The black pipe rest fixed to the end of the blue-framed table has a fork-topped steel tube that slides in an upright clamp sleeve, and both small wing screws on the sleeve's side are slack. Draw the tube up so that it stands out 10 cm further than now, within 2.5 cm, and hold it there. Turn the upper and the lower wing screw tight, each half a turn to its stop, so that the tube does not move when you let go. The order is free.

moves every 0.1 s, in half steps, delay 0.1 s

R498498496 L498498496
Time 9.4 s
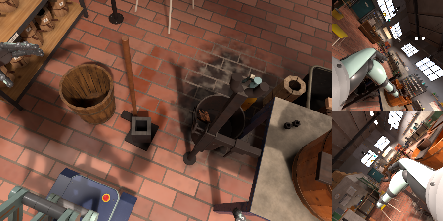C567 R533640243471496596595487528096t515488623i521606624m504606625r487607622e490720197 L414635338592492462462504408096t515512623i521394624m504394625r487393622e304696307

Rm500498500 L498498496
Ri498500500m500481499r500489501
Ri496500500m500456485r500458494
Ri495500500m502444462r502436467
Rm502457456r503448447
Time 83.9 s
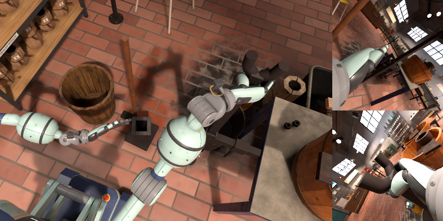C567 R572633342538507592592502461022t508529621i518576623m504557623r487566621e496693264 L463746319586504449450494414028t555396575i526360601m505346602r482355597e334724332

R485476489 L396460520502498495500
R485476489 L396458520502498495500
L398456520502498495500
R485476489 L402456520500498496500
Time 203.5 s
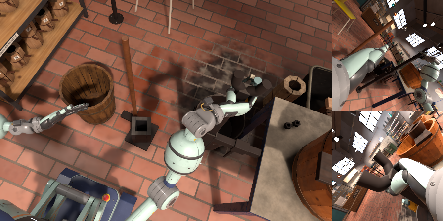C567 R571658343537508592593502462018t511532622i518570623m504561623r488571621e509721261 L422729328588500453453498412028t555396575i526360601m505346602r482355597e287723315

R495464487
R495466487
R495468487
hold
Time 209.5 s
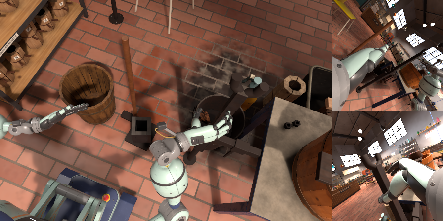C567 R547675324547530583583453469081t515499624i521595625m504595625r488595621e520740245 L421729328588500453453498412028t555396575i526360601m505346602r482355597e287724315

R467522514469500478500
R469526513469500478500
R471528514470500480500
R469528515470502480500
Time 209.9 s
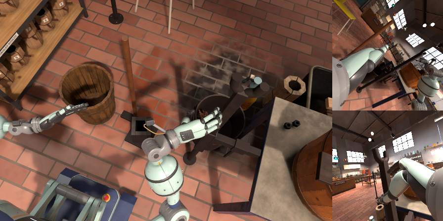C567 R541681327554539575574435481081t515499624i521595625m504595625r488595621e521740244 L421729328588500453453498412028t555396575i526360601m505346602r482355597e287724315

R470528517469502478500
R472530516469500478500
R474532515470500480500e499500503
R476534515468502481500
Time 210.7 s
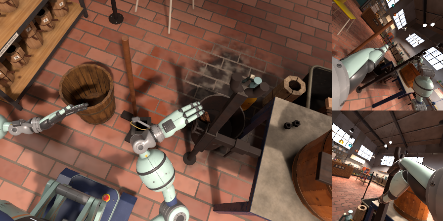C567 R531696334569549553550415514081t515499624i521595625m504595625r488595621e521740244 L421729328588500453453498412028t555396575i526360601m505346602r482355597e287724315

R482540519467502484500
R484542518467502484500
R485542515467502484500
R487544516467502484500e491502515
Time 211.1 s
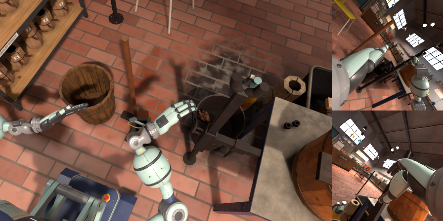C567 R528705338577551540540414533081t515499624i521595625m504595625r488595621e520740246 L421729328588500453453498412028t555396575i526360601m505346602r482355597e287724315

R487544516467502484500e491500515
R490544517467502484500e491502515
R492546517467502484500
R494548516465502484500
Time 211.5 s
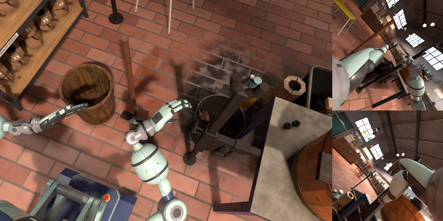C567 R526715341584548526530420552081t515499624i521595625m504595625r488595621e519740247 L421729328588500453453498412028t555396575i526360601m505346602r482355597e287723315

R494548516466502486500
R497548514466504486500
R499550513466504486500
R502550514466504486500
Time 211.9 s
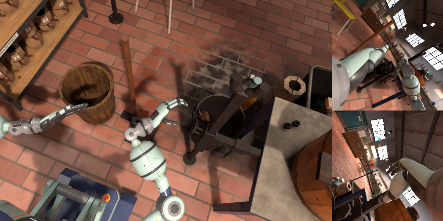C567 R526725344589543512524432569081t515499624i521595625m504595625r488595621e517741250 L421729328588500453453498412028t555396575i526360601m505346602r482355597e287723315

R502550514466504486500
R503550512467504488500e483506522
R507552510467504488500e484506520
R510550509467504488500e484506520
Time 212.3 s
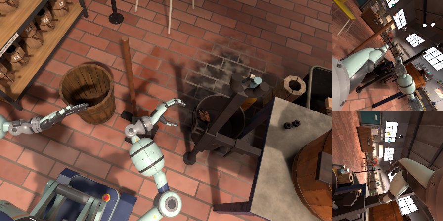C567 R526736347594535499520449583081t515499624i521595625m504595625r488595621e515742253 L421729328588500453453498412028t555396575i526360601m505346602r482355597e287723315

R512552508467506488500
R514552507467506488500
R516552506465506489500
R519550503465508489500
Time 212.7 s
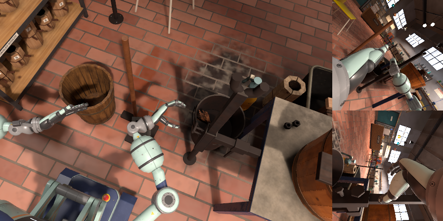C567 R530746349596524487520469593081t515499624i521595625m504595625r488595621e512744256 L421729328588500453453498412028t555396575i526360601m505346602r482355597e287723315

R522548501465508489500
R526550500467508490500
R529548496467508490500
R530546494466510491500
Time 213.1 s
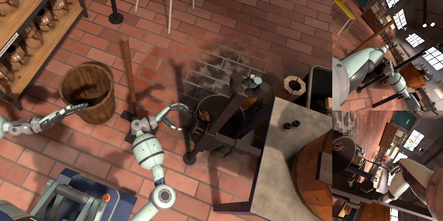C567 R535757350596512476525490596081t515499624i521595625m504595625r488595621e510746258 L421729328588500453453498412028t555396575i526360601m505346602r482355597e287723315

R533542490466512491500
R533538490470512491500
R532532489475510491500e475508524
R526522489480508493500
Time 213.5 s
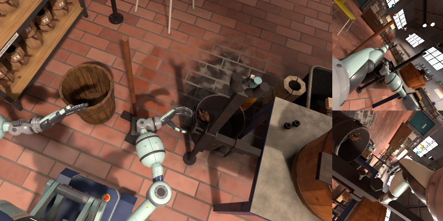C567 R542765348594498467533510594081t515499624i521595625m504595625r488595621e506748261 L421729328588500453453498412028t555396575i526360601m505346602r482355597e287723315

R518512490486506497500
R508506492
hold
hold
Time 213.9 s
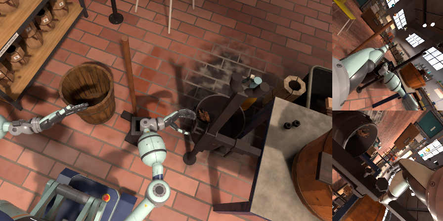C567 R545768347593493464537517591081t515499624i521595625m504595625r488595621e505748262 L421729328588500453453498412028t555396575i526360601m505346602r482355597e287723315

hold
Rm500499500
Rt501498501i499503501m500488499r500493500
Rt501493500i497507500m501461482r500467492
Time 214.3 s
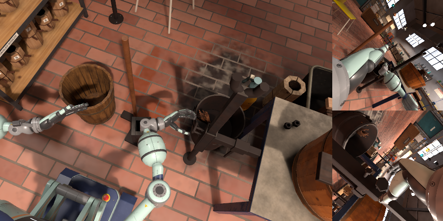C567 R545768347593493464537517591080t515499624i521595625m504594625r488595621e505748262 L421729328588500453453498412028t555396575i526360601m505346602r482355597e287723315

Rt500490499i495509498m502454463r501449469
Rt500491499i496507498m502466456r502456451
Rt500495499m501485470r502479457
Rr501495475
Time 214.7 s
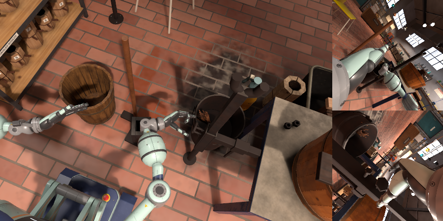C567 R545768347593493464537517591072t515488623i516605624m506546585r489541583e505748262 L421729328588500453453498412028t555396575i526360601m505346602r482355597e287723315

Ri499500500m500498493
Rr500499496
hold
hold
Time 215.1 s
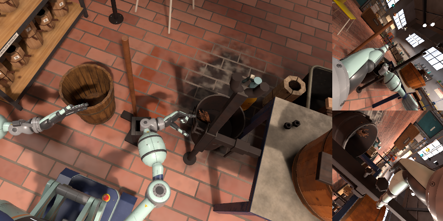C567 R545768347593493464537517591072t515488623i515606624m506543575r490540567e505748262 L421729328588500453453498412028t555396575i526360601m505346602r482355597e287723315

R507498495t500503501i500492502
R514498492t500507502i500488502
R517498489t500510501i500486501
R515498489t500511501i500488500
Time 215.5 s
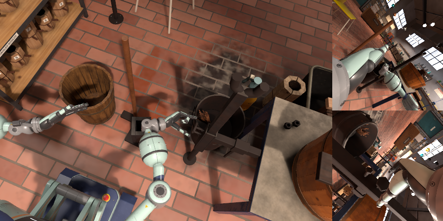C567 R547768346593493464537517591063t515492624i515596626m506543574r490540566e506748262 L421729328588500453453498412028t555396575i526360601m505346602r482355597e287723315

R513498490t500511500i500490500
R512498493t500510500i500496500
R507498495i500499500
R502496495t500507500i501490499m500500499r500501499
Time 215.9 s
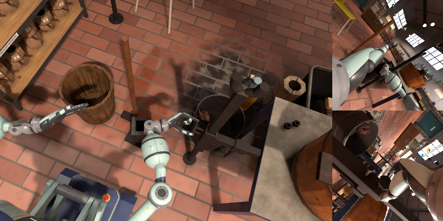C567 R550768345593493464537517591044t515505625i515585626m506543574r490540566e507748260 L421729328588500453453498412028t555396575i526360601m505346602r482355597e287723315

Rt500499500i500499500m500501500
Rt500501500i500499500
R499498498t500501499
hold
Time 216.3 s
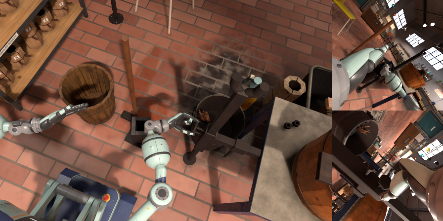C567 R550768345593493464537517591040t515508625i515583625m506544574r490541566e508748260 L421729328588500453453498412028t555396575i526360601m505346602r482355597e287723315

Rt500499500i500498500r500499501
Rt500501500i500495500
Rt500505500
Rt500505500i500495500
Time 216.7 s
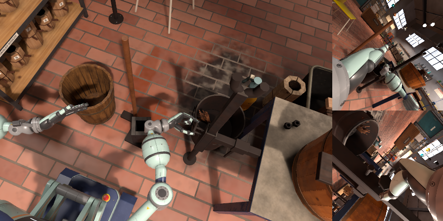C567 R550768345593493464537517591038t515509624i515580625m506544574r490540566e508748260 L421729328588500453453498412028t555396575i526360601m505346602r482355597e287723315

Rt500505500i500495500
Rt500504500i499500500
Rt500504500i500501500
Rt500504500
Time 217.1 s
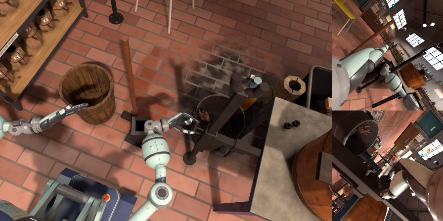C567 R550768345593493464537517591031t515515624i515578626m506544574r490540566e508748260 L421729328588500453453498412028t555396575i526360601m505346602r482355597e287723315

Rt500504500
Rt500504500
Rt500504500
Rt500504500
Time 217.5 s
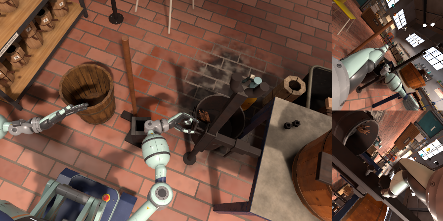C567 R550768345593493464537517591027t515520624i515579626m506544574r490540566e508748260 L421729328588500453453498412028t555396575i526360601m505346602r482355597e287723315

Ri500494499r500500499
Rt501515497i502482497m500499497r500500497
Rt502527492i503472493m500500497
Rt503530490i504470492m500500497r500500497
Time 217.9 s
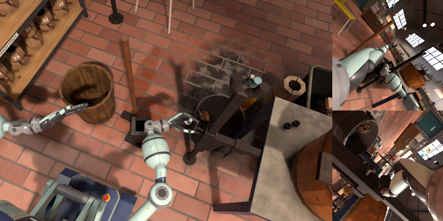C567 R550768345593493464537517591024t515521624i515577625m506544573r490540565e508748260 L421729328588500453453498412028t555396575i526360601m505346602r482355597e287723315

R498498496502500499500t503531490i503469491m500500497r500500497
R498498496510500498500m500500497
R499498498518500497500m500500497r500500497
R499496498524502494500m500500497r500501497
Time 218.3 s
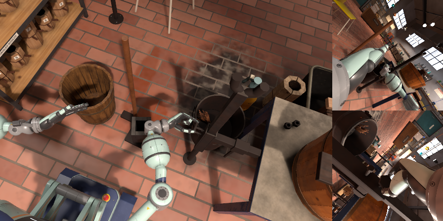C567 R550768345593494464537513592023t515522624i514576625m506544569r490540561e508748260 L421729328588500453453498412028t555396575i526360601m505346602r482355597e287723315

R499494498524502494500
R499496498516500496500m500500497r500501497
hold
Rm500500497r500501498
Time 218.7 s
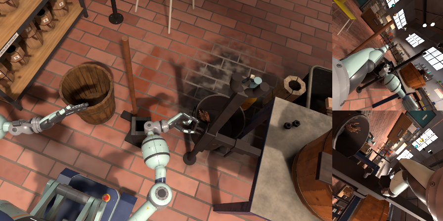C567 R550768345593496462538500593023t515522624i514576625m506544566r490541558e507750260 L421729328588500453453498412028t555396575i526360601m505346602r482355597e287723315

hold
Rt502524493i504477495m500501499
Rt500508498i501492499m500500501
Rt500499500i499500500r500499501
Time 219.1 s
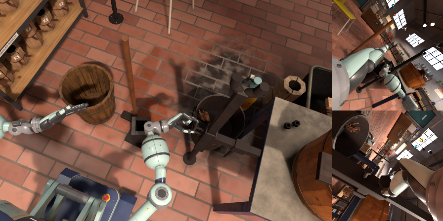C567 R550768345593496462538500593023t515522624i515576625m506544564r490542556e507750260 L421729328588500453453498412028t555396575i526360601m505346602r482355597e287723315

Ri499501500
R498496496
Rt500501500i500501500
Rt500498500i500503500
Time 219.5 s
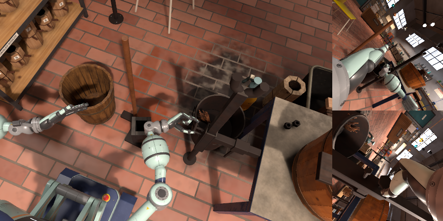C567 R550768345593496463537500593026t515519624i514578625m506544565r490541557e507750260 L421729328588500453453498412028t555396575i526360601m505346602r482355597e287723315

Rt500492500i501507500m500500503r500500502
Rt500486499i501510500m500500506r500499505
Rt500487500i501511500m500500506r500499506
Rt500489500i501511500m500500506r500500506
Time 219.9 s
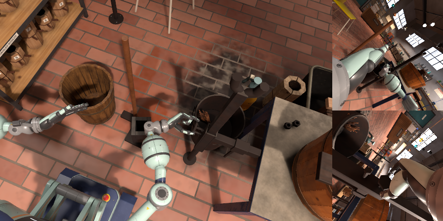C567 R550767345593496463537500593040t515510624i515586625m506544569r490540561e507750260 L421729328588500453453498412028t555396575i526360601m505346602r482355597e287723315

Rt500490500i500510500
Rt500492500i500508500m500500503
Rt500495500i500503500r500500501
R497498497i500499500
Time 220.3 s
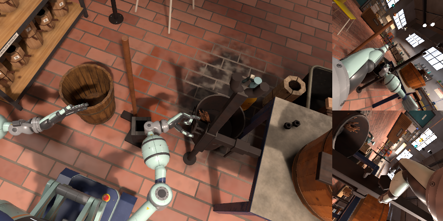C567 R550768345593496463537500593058t515498624i515599625m506544574r490541565e507750260 L421729328588500453453498412028t555396575i526360601m505346602r482355597e287723315

R491498499
R483498505
R472494510
R465488510503500501500
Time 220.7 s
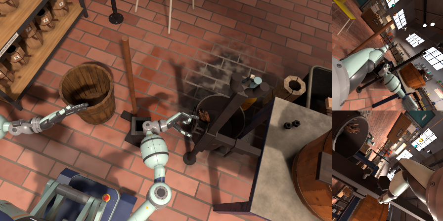C567 R548768346593496463537500593058t515497624i515597625m506544574r490540566e507750260 L421729328588500453453498412028t555396575i526360601m505346602r482355597e287723315

R475478506508500503500
R487466499514498507500
R493450494524498511500e506480499
R491438493531496513500
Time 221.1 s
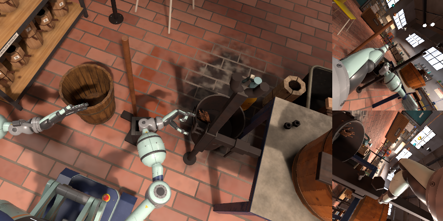C567 R544763347593502463537495593058t515497624i515597625m506544574r490540566e506749262 L421729328588500453453498412028t555396575i526360601m505346602r482355597e287723315

R489428494534496514500
R490428491534496514500
R492426491536496513500
R489428489536496513500
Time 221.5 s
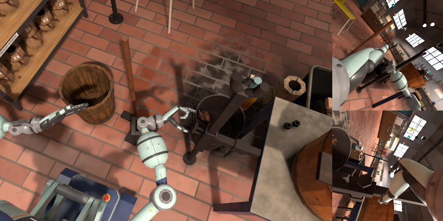C567 R542749346593521469535476591058t515497624i515597625m506544574r490540566e510744258 L421729328588500453453498412028t555396575i526360601m505346602r482355597e287724315

R489428489536496513500
R489428489535496511500e506482498
R490428487537498510500e506478498
R491428484537498510500e504484498
